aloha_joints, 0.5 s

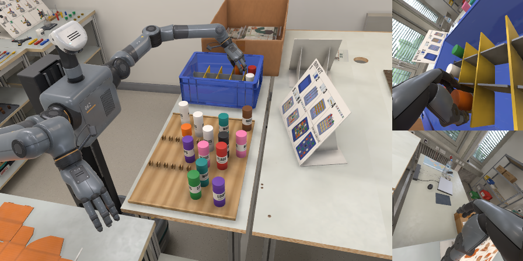R joints 77 119 -58 96 -86 78 -150, 482 -478 1228, -1 1 -100, 87 -49 -1, 96, tips 17 -13 122, 29 106 123, 6 107 125, -18 107 121. L joints 27 99 -34 66 130 -54 -75, 530 680 1015, 22 26 -94, -79 61 -2, 54, tips 17 -11 124, 27 -82 125, 6 -81 125, -13 -42 60. Torso joints 650. Camera 957 -864 1895, -33 70 -63, 93 36 -8
[0.478, 1.724, -0.591, 1.145, 2.275, -0.949, -1.313, 0.56, 0.017, -0.011, 0.124, 0.027, -0.082, 0.125, 0.006, -0.081, 0.125, -0.013, -0.042, 0.060, 1.348, 2.070, -1.004, 1.677, -1.493, 1.363, -2.610, 1.00, 0.017, -0.013, 0.122, 0.029, 0.106, 0.123, 0.006, 0.107, 0.125, -0.018, 0.107, 0.121, 0.650]

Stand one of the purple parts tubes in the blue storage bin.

[0.509, 1.783, -0.558, 1.178, 2.269, -1.005, -1.249, 0.57, 0.017, -0.011, 0.124, 0.027, -0.082, 0.125, 0.006, -0.082, 0.125, -0.013, -0.040, 0.066, 1.348, 2.073, -1.006, 1.677, -1.491, 1.361, -2.611, 1.00, 0.017, -0.013, 0.122, 0.029, 0.106, 0.124, 0.006, 0.107, 0.125, -0.018, 0.107, 0.121, 0.650]
